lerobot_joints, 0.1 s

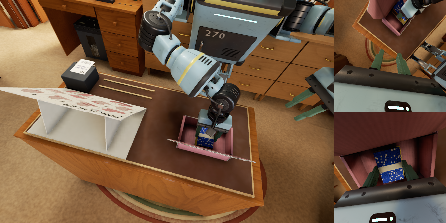R joints 119 7 -106 76 89 -73 70, 561 2 67, 10 0 -99, 0 -100 0, 62. L joints 137 47 -95 97 113 -85 -12, 525 206 274, 1 -26 -97, -89 -45 11, 35. Torso joints 385. Base. Camera 894 -115 625, -58 -9 -81, -25 97 7
{"right_j1.pos": 119.3, "right_j2.pos": 6.9, "right_j3.pos": -105.8, "right_j4.pos": 76.0, "right_j5.pos": 88.7, "right_j6.pos": -73.0, "right_j7.pos": 69.7, "right_grip.pos": 56, "left_j1.pos": 136.9, "left_j2.pos": 47.0, "left_j3.pos": -95.0, "left_j4.pos": 96.8, "left_j5.pos": 112.7, "left_j6.pos": -84.9, "left_j7.pos": -12.0, "left_grip.pos": 32, "t1.pos": 384.9, "forward.pos": 0.0, "left.pos": 0.0, "turn_left.pos": 0.0}

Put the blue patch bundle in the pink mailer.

{"right_j1.pos": 117.8, "right_j2.pos": 6.6, "right_j3.pos": -106.2, "right_j4.pos": 75.2, "right_j5.pos": 87.5, "right_j6.pos": -72.0, "right_j7.pos": 69.7, "right_grip.pos": 55, "left_j1.pos": 136.9, "left_j2.pos": 47.0, "left_j3.pos": -95.0, "left_j4.pos": 96.7, "left_j5.pos": 112.7, "left_j6.pos": -84.9, "left_j7.pos": -12.1, "left_grip.pos": 32, "t1.pos": 385.0, "forward.pos": -0.1, "left.pos": -0.1, "turn_left.pos": 0.0}
